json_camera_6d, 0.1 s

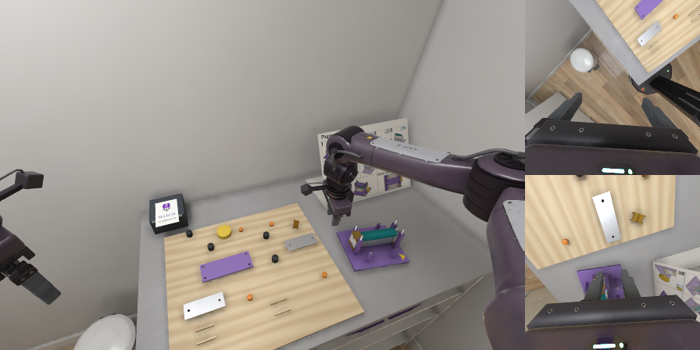R 221 131 772, 11 70 71, -13 -69 71, 32. L -385 169 404, 0 77 64, 89 29 -35, 110. Base. Camera 740, 0 -77 -64
{"right": {"position": [0.221, 0.131, 0.772], "rotation": [-0.985, 0.172, -0.015, -0.132, -0.694, 0.708], "gripper": 0.032}, "left": {"position": [-0.385, 0.169, 0.404], "rotation": [0.452, -0.570, 0.686, 0.892, 0.287, -0.349], "gripper": 0.110}, "base": [0.000, 0.000, 0.000]}

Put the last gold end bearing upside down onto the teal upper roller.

{"right": {"position": [0.208, 0.130, 0.782], "rotation": [-0.990, -0.074, 0.116, 0.132, -0.758, 0.638], "gripper": 0.032}, "left": {"position": [-0.384, 0.169, 0.403], "rotation": [0.452, -0.570, 0.686, 0.892, 0.288, -0.348], "gripper": 0.110}, "base": [0.000, 0.000, 0.000]}
